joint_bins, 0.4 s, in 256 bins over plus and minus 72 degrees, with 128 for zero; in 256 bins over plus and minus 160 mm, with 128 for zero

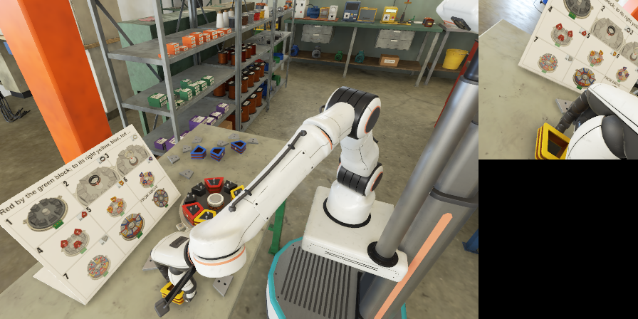R joints -66 29 82 -63 82 76, 435 537 37, 0 1 -100, 95 -31 0, 27, tips 21 32 176, 21 99 178, 9 62 97, -14 57 86, -30 57 77. Torso joints 352. Base. Camera 166 790 660, 32 -75 -58, -92 -39 0

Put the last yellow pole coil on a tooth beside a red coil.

135 114 137 129 128 120 22 128 128 128 128 128 128 128 129 124 127 129 125 127 130 124 128 128 128 128
